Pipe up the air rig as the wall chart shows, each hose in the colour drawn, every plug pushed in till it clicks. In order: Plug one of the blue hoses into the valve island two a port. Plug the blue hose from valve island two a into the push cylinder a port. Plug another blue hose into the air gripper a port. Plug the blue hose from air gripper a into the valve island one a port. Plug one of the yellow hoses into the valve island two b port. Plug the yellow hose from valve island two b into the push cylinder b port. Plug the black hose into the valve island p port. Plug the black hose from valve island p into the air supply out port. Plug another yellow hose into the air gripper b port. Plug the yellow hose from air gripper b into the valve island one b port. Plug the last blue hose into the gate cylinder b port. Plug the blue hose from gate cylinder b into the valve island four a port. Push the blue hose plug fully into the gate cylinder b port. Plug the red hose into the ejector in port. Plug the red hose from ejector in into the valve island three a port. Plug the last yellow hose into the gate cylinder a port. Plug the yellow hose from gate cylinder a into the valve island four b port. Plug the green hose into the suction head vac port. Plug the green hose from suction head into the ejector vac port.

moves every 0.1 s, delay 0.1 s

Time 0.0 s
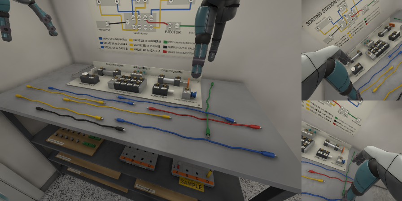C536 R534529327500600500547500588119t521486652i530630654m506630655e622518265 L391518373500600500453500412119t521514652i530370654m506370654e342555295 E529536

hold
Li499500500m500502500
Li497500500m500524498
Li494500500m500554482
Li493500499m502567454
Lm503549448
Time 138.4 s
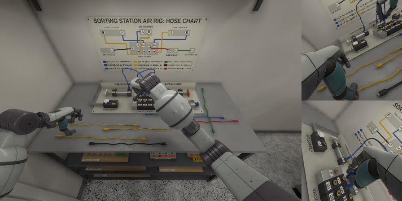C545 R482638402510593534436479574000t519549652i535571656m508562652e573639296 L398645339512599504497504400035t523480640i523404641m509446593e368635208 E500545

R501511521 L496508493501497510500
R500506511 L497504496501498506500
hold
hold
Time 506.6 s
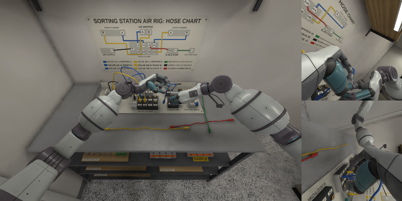C545 R536630375464572560410490458035t521530653i534585655m509586654e644610269 L525609379592520468464521409000t524452634i528434636m509444579e399635285 E500545

R472520513505500502500
R480518521
R487517523501500501500
R493513520
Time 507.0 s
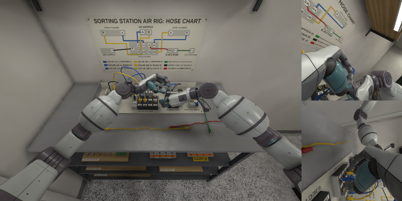C545 R525637380463567564410490458035t521530653i534585655m509586654e636618271 L525609379592520468464521409000t524452634i528434636m509444579e399635285 E500545

R496508515
R498503508
hold
R500501500
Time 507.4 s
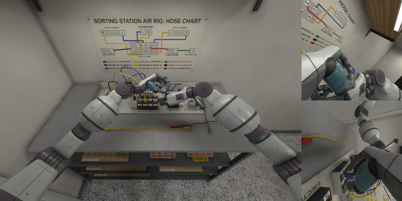C545 R523640386462567564410489458035t521530653i534585655m509586654e631621275 L525609379592520468464521409000t524452634i528434636m509444579e399635285 E500545

hold
hold
hold
hold
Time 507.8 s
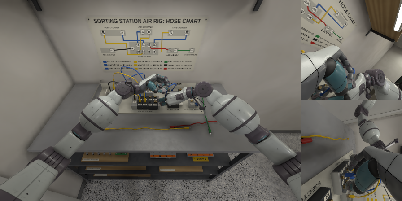C545 R524641386462567564410490458035t521530653i534585655m509586654e631621275 L525610379592520468464521409000t524452634i528434636m509444579e399635285 E500545

hold
hold
hold
R501500501496500499500t500505500i500497500m500497500
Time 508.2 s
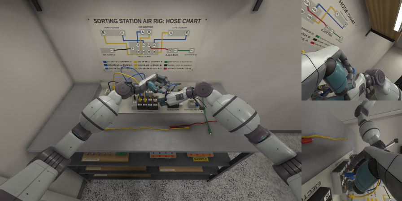C545 R524641386462567564410490458035t521530653i534585655m509586654e631621275 L525610379592520468464521409000t524452634i528434636m509444579e399635285 E500545

R501499502492499498500t500506500i500495500m500495500
R500499502494499498500t500506500i500495500m500495500
R500500501497500499500t500505500i500495500m500495500
Rt500504500i500495500m500495500
